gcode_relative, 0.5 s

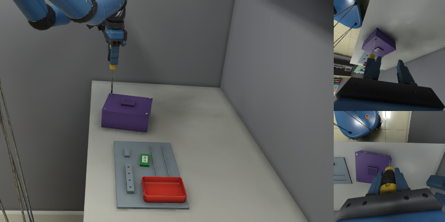R 528 240 217, 2 2 -100, 20 98 3, 32. L 586 331 251, 13 -59 -80, 99 8 11, 44. Base. Camera -184 -1237 735, 51 76 -40, 85 -51 11

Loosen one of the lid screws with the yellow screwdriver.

T1 G91 G1 X1.5 Y-2.6 Z0.1 A-1.8 B-0.6 C62.8 S0.0
